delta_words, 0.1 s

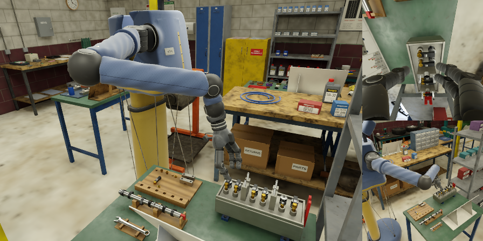R 190 568 783, 26 94 -21, 59 1 81, 61, tips 0 -42 177, 15 41 178, -15 41 178. Camera 763, -1 41 91, 100 2 0

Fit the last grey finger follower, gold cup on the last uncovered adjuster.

R left 47 down 15 away 24 ccw 1 tipleft 4 open 1t500499500i500500500m500500500
